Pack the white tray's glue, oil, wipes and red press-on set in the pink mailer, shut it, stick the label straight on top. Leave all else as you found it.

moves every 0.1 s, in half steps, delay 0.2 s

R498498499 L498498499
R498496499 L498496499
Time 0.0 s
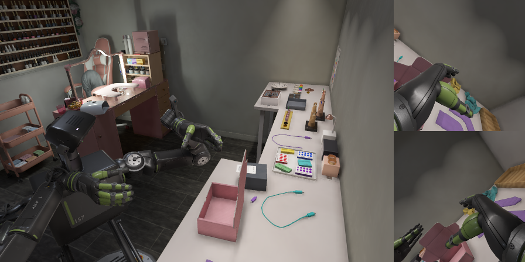C527 R445610390594508533533487407096t515488623i521606624m504606625r487607622l472604602e383630327 L502601420508513401400499492096t515512623i521394624m504394625r487393622l472396602e498659496

R498488499e502490501 L498488499e500492500
R498478499e502478501 L498478499e500482498
R498470499e500470500 L498468499e500472498
R500464498e500464502 L497460497e500464500
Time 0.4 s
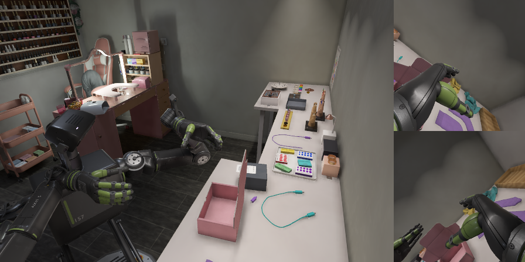C527 R445608390594508533533487407096t515488623i521606624m504606625r487607622l472604602e383629327 L502599420508513401400499492096t515512623i521394624m504394625r487393622l472396602e498658496

R500454498e500458502 L498452499e499454502
R498448499e500454502 L498448499e500450506
R496450501e500456502 L498450499e499452504
R498462500e502464501 L498460499e500466500
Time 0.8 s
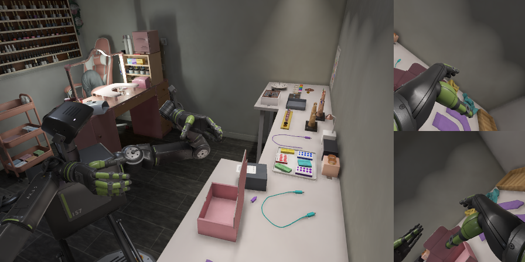C527 R445600390594508533533487407096t515488623i521606624m504606625r487607622l472604602e383621327 L502590420508513401400499492096t515512623i521394624m504394625r487393622l472396602e498650496

R498466499e502466501 L498464499e500468498
R498462499e502462500 L498460499e500464500
R498458499e500458500 L498456499e500460500
R498460499e500460500 L498458499e500464498
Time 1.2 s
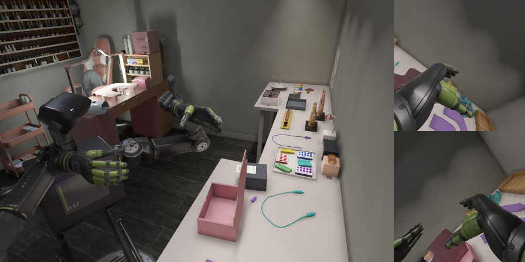C527 R445591390594508533533487407096t515488623i521606624m504606625r487607622l472604602e383613327 L502581420508513401400499492096t515512623i521394624m504394625r487393622l472396602e498640497

R498458499e502460501 L498458499e500462498
R498456499e502458501 L498456499e500460500
R498456499e500456502 L498454499e500458500
R498460499e500458502 L496458499e501462498
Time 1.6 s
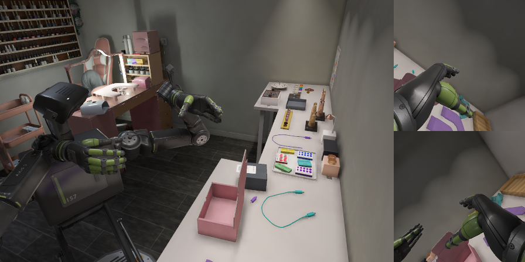C527 R445581390594508533533487407096t515488623i521606624m504606625r487607622l472604602e383604327 L502572420508513401400499492096t515512623i521394624m504394625r487393622l472396602e498631497

R496458501e502458501 L496458499e501462498
R496456501e502458501 L498456499e500460500
R498458499e502458501 L498456499e500460500
R498456499e500458500 L496456499e500460500
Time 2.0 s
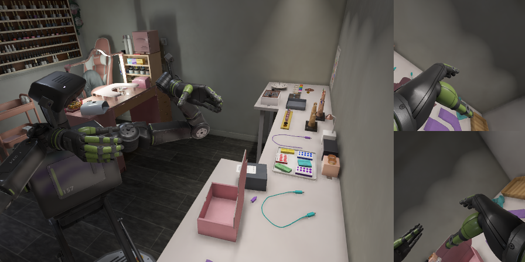C527 R445572390594508533533487407096t515488623i521606624m504606625r487607622l472604602e383594327 L502563420508513401400499492096t515512623i521394624m504394625r487393622l472396602e498622497

R496458499e500458502 L496456499e500462498
R496456501e502458501 L496456501e500460500
R496458501e502460501 L496458499e500462500
R496462501e502462501 L496460499e501464498
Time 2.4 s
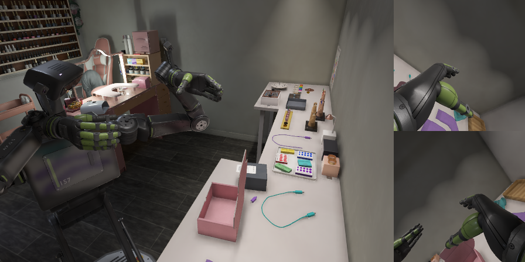C527 R445563390594508533533487407096t515488623i521606624m504606625r487607622l472604602e383585327 L502554420508513401400499492096t515512623i521394624m504394625r487393622l472396602e498613497

R496462499e500462500 L496460501e501466498
R498466499e502464500 L498464500e501470496
R496472501e502468500 L496472499e502480491
R496484501e502478500 L496482499e502488493
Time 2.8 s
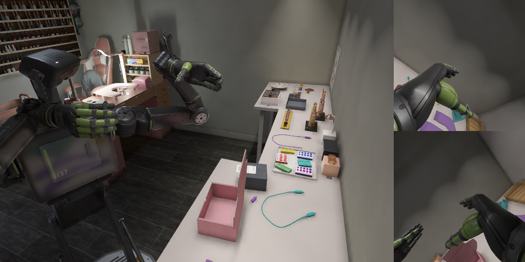C527 R445555390594508533533487407096t515488623i521606624m504606625r487607622l472604602e383576327 L502545420508513401400499492096t515512623i521394624m504394625r487393622l472396602e498604497

hold
hold
R496496501
hold
